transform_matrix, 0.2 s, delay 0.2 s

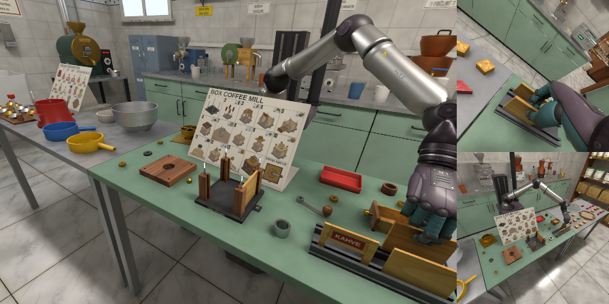R 554 500 104, 0 0 -100, 100 0 0, 2, tips 15 39 124, 24 56 125, 6 56 125, -10 40 61, -19 36 57. Base. Camera 1013 303 419, -78 -43 -45, -50 86 4
matrix: -0.004 1.000 0.001 0.554 1.000 0.004 0.001 0.500 0.001 0.001 -1.000 0.104; gripper: 0.002; thumb: 0.015 0.039 0.124; index: 0.024 0.056 0.125; middle: 0.006 0.056 0.125; ring: -0.010 0.040 0.061; little: -0.019 0.036 0.057
base: 0.000 0.000 0.000

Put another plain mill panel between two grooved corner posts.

matrix: 0.041 0.999 -0.001 0.552 0.999 -0.041 0.000 0.482 0.000 -0.001 -1.000 0.129; gripper: 0.000; thumb: 0.016 0.047 0.122; index: 0.023 0.052 0.124; middle: 0.006 0.052 0.124; ring: -0.010 0.040 0.062; little: -0.019 0.037 0.057
